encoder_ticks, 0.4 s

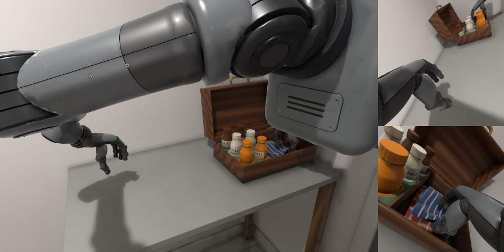R joints -39 14 -10 125 -9 -43 22, 364 -320 69, 11 -5 -99, 98 -18 11, 45, tips 17 16 124, 26 78 125, 6 77 125, -15 76 122. L joints 38 71 -55 85 125 -46 -65, 556 302 128, -1 -17 -99, -48 87 -14, 56, tips 17 -10 124, 27 -83 125, 6 -83 125, -16 -83 121. Torso joints 785. Camera -134 461 537, 77 -50 -40, -56 -83 -3
1600,2203,1938,3465,1948,1554,2300,45,17,16,124,26,78,125,6,77,125,-15,76,122,2478,2857,1417,3015,3472,1524,1308,56,17,-10,124,27,-83,125,6,-83,125,-16,-83,121,785

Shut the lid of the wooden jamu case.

1659,2223,1932,3497,1952,1388,2294,44,17,16,124,26,76,125,6,78,124,-15,77,121,2479,2855,1416,3014,3471,1524,1309,57,18,-10,124,26,-83,124,6,-84,124,-15,-83,121,785
